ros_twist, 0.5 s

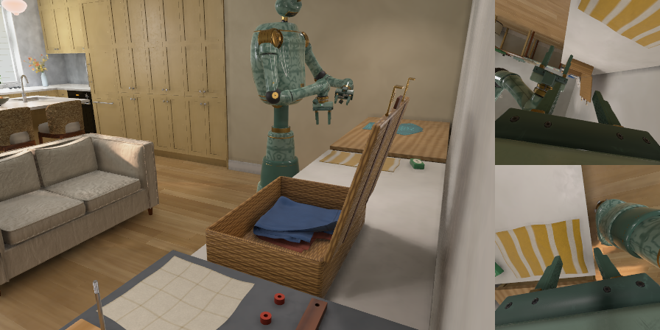R 319 -102 1009, 8 -1 -100, -100 -3 -8, 60. L 376 61 1113, 8 -91 -41, 99 13 -10, 60. Base. Camera 940 -2135 1405, -47 83 -30, 87 49 -1

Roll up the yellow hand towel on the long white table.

right_twist: {linear: {x: 0.000, y: 0.000, z: 0.000}, angular: {x: 0.00, y: 0.00, z: 0.00}}
right_gripper: {position: 0.060}
left_twist: {linear: {x: -0.029, y: 0.067, z: -0.072}, angular: {x: 0.35, y: -0.15, z: -0.23}}
left_gripper: {position: 0.060}
cmd_vel: {linear: {x: 0.000, y: 0.000}, angular: {z: 0.000}}
